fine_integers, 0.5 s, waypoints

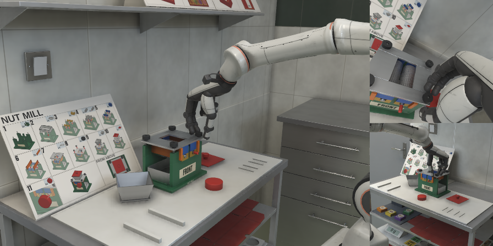R 629 44 172, 5 -1 -100, 99 -10 5, 36, tips 20 36 177, 34 92 178, 9 94 178, -14 58 93, -30 55 84. Base. Camera -190 907 530, 69 -67 -27, -69 -72 2
62854,4441,17170,23049,20765,542,3601,1975,3554,17729,3353,9220,17785,897,9351,17819,-1392,5755,9258,-3021,5513,8352,0,0,0

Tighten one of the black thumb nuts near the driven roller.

62743,4501,17400,21838,22178,488,3135,2068,4004,17644,3353,9245,17791,902,9318,17819,-1395,5783,9290,-3010,5510,8468,52,27,7
